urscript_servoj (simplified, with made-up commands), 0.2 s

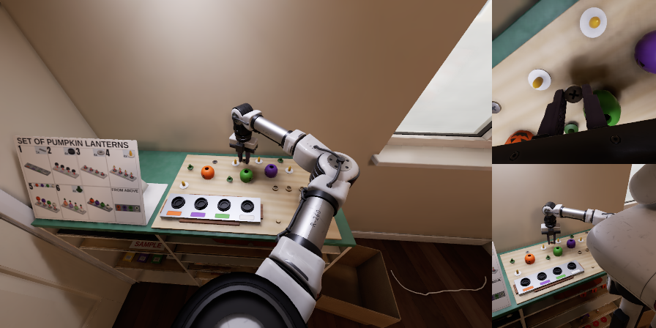R joints 48 94 -88 85 -88 92 -113, 815 -52 947, 1 -2 -100, -49 -87 1, 23. Torso joints 651. Base. Camera 253 -8 1448, 73 -7 -68, -9 -100 0
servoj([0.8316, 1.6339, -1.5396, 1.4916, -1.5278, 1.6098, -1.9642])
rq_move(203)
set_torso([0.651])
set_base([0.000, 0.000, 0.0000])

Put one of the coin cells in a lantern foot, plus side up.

servoj([0.8253, 1.6560, -1.5181, 1.5881, -1.4988, 1.6282, -1.8597])
rq_move(225)
set_base([0.000, 0.000, 0.0002])
